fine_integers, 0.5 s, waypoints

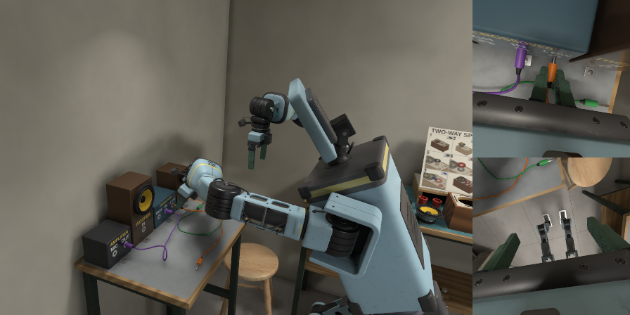R 429 -47 271, 0 0 -100, 0 -100 0, 110. L 705 67 54, 46 2 -89, 5 -100 0, 13. Camera 16 1095 742, 38 -86 -36, -90 -42 6
42902,-4708,27118,-31408,6,-19,11000,70532,6724,5395,-30424,-709,-7498,1270

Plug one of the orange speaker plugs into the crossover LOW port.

42950,-4714,27102,-31406,7,-14,11000,72781,6921,5405,-30412,-704,-7726,0
